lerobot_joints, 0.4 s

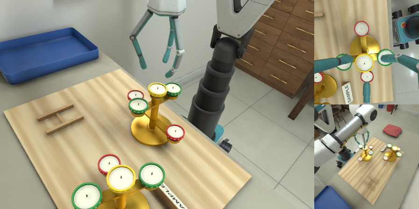R joints 95 32 -82 104 -85 98 120, 447 -34 247, -1 0 -100, -67 74 1, 65, tips 0 -38 199, 34 20 200, -34 20 199. Torso joints 353. Base. Camera 876 246 572, -63 -39 -67, -61 79 11
{"j1.pos": 95.3, "j2.pos": 31.8, "j3.pos": -82.5, "j4.pos": 104.0, "j5.pos": -84.6, "j6.pos": 98.4, "j7.pos": 120.5, "grip.pos": 37, "thumb_x.pos": 0.0, "thumb_y.pos": -38.3, "thumb_z.pos": 199.2, "index_x.pos": 33.8, "index_y.pos": 19.6, "index_z.pos": 199.6, "middle_x.pos": -33.5, "middle_y.pos": 19.5, "middle_z.pos": 199.5, "t1.pos": 353.4, "forward.pos": 0.0, "left.pos": 0.0, "turn_left.pos": 0.0}

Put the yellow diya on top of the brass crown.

{"j1.pos": 98.3, "j2.pos": 41.6, "j3.pos": -78.5, "j4.pos": 115.1, "j5.pos": -78.3, "j6.pos": 102.3, "j7.pos": 123.0, "grip.pos": 37, "thumb_x.pos": 0.0, "thumb_y.pos": -38.5, "thumb_z.pos": 199.2, "index_x.pos": 34.0, "index_y.pos": 19.9, "index_z.pos": 199.7, "middle_x.pos": -33.3, "middle_y.pos": 20.0, "middle_z.pos": 199.5, "t1.pos": 353.3, "forward.pos": 0.0, "left.pos": -0.1, "turn_left.pos": 0.0}
